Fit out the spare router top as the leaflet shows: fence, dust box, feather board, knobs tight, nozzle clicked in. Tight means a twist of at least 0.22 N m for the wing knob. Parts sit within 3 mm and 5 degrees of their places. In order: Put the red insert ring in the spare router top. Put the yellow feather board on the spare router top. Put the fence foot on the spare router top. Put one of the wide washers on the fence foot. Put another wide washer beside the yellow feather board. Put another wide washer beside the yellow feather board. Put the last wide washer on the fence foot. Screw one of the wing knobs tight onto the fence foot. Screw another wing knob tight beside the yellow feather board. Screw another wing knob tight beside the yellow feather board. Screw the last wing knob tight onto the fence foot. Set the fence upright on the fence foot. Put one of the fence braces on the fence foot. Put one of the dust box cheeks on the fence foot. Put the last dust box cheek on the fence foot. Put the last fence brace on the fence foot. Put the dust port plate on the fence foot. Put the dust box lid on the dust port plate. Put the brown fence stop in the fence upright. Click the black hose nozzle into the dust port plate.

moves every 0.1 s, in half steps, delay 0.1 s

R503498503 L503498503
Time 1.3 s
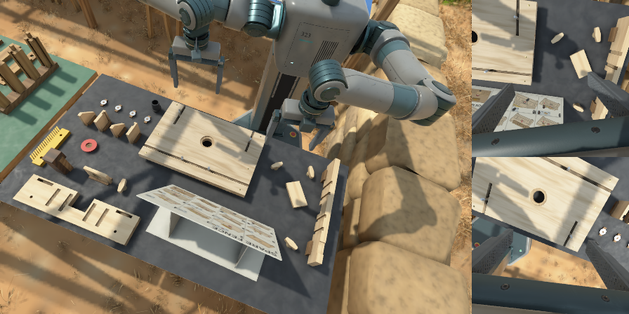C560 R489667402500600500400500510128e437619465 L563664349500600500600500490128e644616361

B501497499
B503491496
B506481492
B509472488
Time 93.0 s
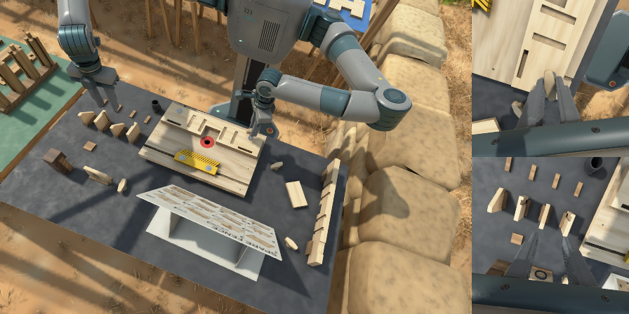C560 R413690394500600501598500482042e398611477 L544708389500600500488500599019e624629363

hold
L503514503
L503528503
L504532505
L503526503
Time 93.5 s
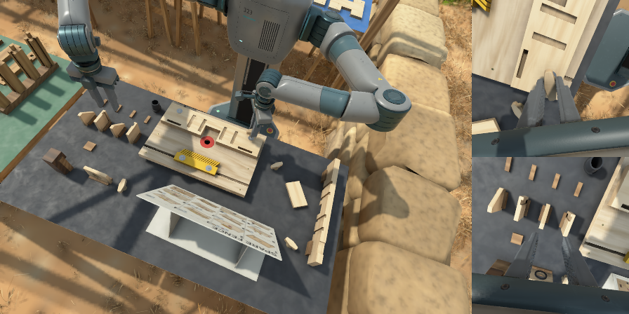C560 R413690394500600500598500482042e398611477 L545710389500600500488500599019e625630363

L503518501
L503514501
hold
hold
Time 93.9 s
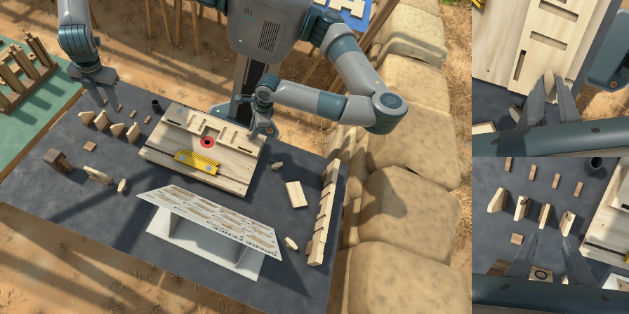C560 R413690394500600501598500482042e398611477 L545713389500600500488500599019e624633363

hold
L503502501500548500500e496502500
L503502501500594500500
L503502501500632500500e496502500
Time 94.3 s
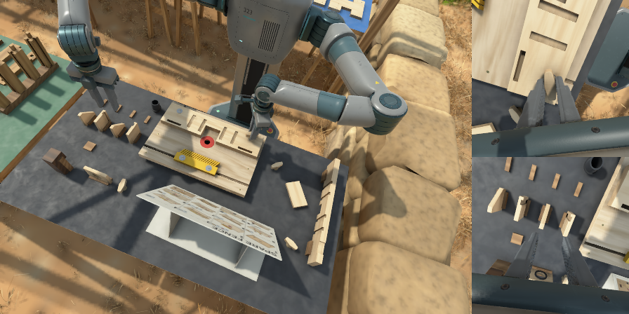C560 R413690394500600500598500482042e398611477 L545714389500600500492500600019e624633363

L503502501500646500500
L503502501500652500500
L503502503500652500533e502502499
L503502503500622500500
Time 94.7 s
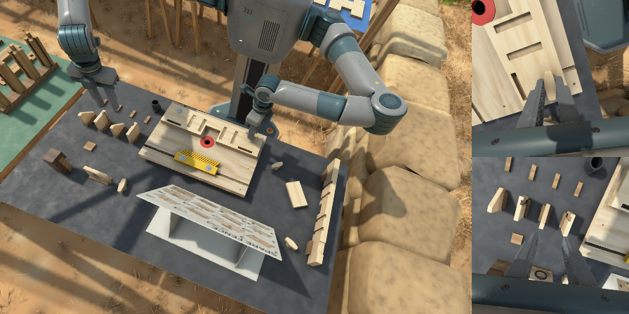C560 R413691394500600501598500482042e398611477 L545714389500600500562500579019e624633363

L503500503500576500500
hold
L502498499
L499498474500496500500
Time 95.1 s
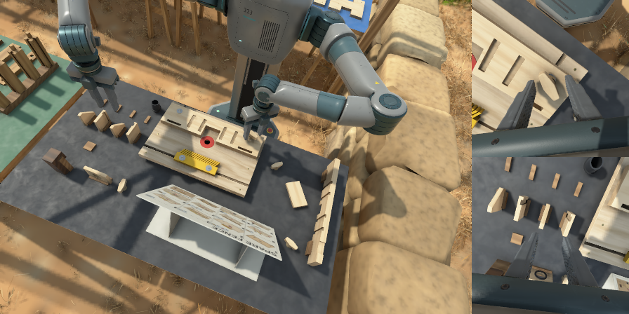C560 R413690394500600501598500482042e398611477 L545714389500600500593500537052e624633363

L497498440500484500500
L479500426500476500500
L459500435500470500500
L438500471498468501500
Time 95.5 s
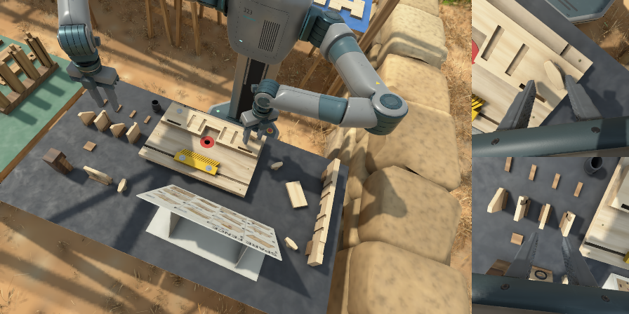C560 R413690394500600500598500482042e398611477 L544714382500600501591500542052e625633363

L427498514498468501500
L439498550498468501500e426494492
L463498577498468501500e445490495
L506498576498468501500
